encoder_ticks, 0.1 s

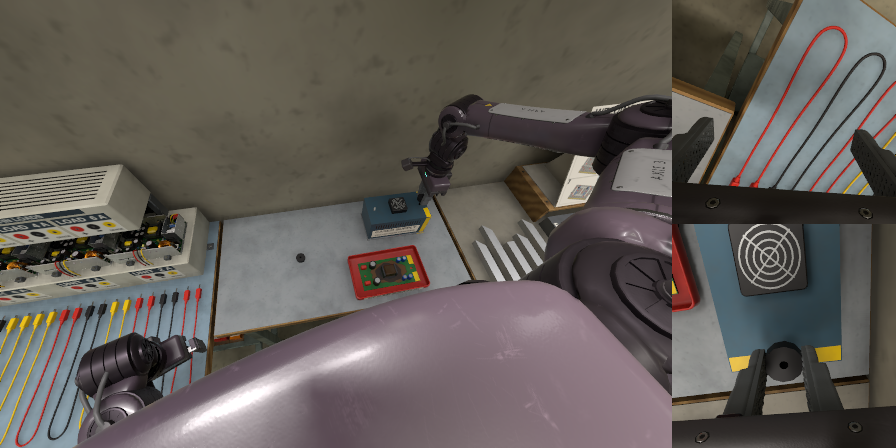R joints 86 70 -110 83 -66 1 -151, 451 -469 138, 0 0 -100, 96 -28 0, 27. L joints -40 11 2 137 11 -92 5, 278 289 132, 10 15 -98, -18 97 13, 110. Torso joints 870. Base. Camera 117 -29 746, 49 -21 -85, -39 -92 0
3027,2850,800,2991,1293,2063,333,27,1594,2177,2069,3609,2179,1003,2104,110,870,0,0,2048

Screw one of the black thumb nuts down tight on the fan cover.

3021,2848,799,2987,1301,2063,332,17,1594,2177,2069,3609,2179,1003,2104,110,870,0,0,2048
